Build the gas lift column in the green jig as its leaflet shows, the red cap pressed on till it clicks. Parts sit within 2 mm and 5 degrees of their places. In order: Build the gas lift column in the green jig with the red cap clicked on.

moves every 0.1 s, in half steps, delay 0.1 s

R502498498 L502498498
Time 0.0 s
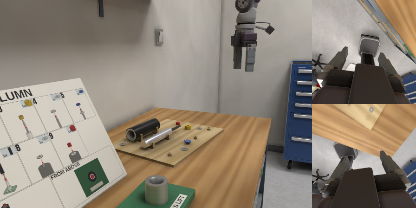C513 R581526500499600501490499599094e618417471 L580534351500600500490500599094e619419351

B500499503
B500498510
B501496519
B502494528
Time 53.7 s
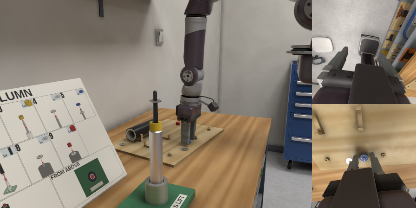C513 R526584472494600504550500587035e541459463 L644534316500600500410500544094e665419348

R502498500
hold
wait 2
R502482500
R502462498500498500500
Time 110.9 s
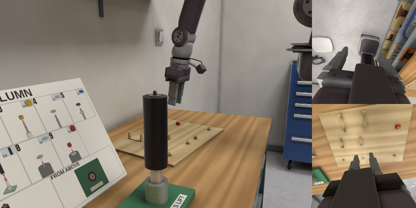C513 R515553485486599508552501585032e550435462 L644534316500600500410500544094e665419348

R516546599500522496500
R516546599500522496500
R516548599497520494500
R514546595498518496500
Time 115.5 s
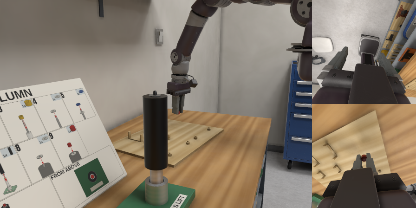C513 R521570519494600506573500569017e553460485 L644534316500600500410500544094e665419348

R483458395498478498500
R483456395498478500500
R485456395498476500500
R485458395498474500500
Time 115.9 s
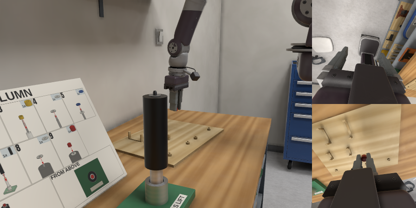C513 R517561497494600505561499579017e549446473 L644534316500600500410500544094e665419348

R485458397498474498500
R483458397498474498500
R483458395498472500500
R485458395498470500500
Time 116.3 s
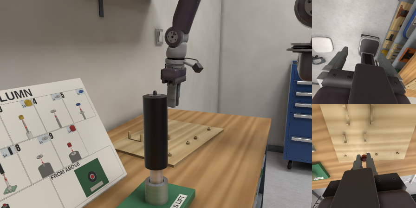C513 R513553475494600504545499589017e547436458 L644534316500600500410500544094e665419348

R485456395498470498500
R485458395498470498500
R483458395498468500500
R483458397498468500500
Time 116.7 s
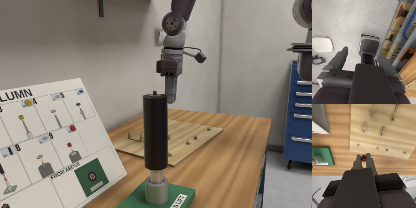C513 R510545456493600503527499596017e547428444 L644534316500600500410500544094e665419348

R483458397498468500500
R483458397498470500500
R483456397498470500500
R483456397498470498500
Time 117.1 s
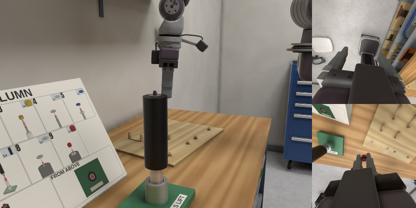C513 R505535431493600501502499600017e550422430 L644534315500600500410500544094e665419348

R483458397498470498500
R483458395498470500500
R485458397498472500500
R485458397498472500500
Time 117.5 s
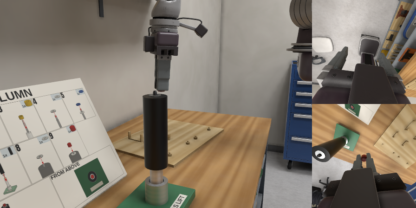C513 R501526409493600500480499598017e553420419 L644534315500600500410500544094e665419348

R485458399498474500500
R484460405498476500500
R487466417498480500500
R490474439498486500500
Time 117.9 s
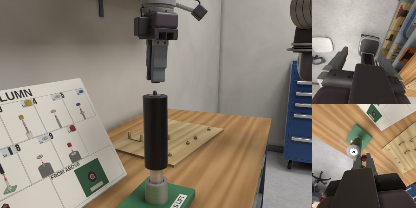C513 R498518388493600498463499593017e554420409 L644534315500600500410500544094e665419348

R496482460498492500500
R498490480498496500500
R502496496
hold
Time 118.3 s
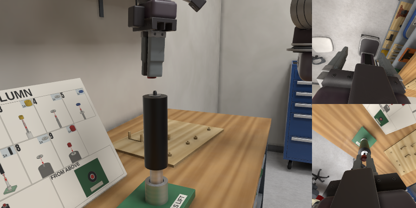C513 R496515381494600497458500591017e554421405 L644534315500600500410500544094e665419348

hold
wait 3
R504496504
hold
hold
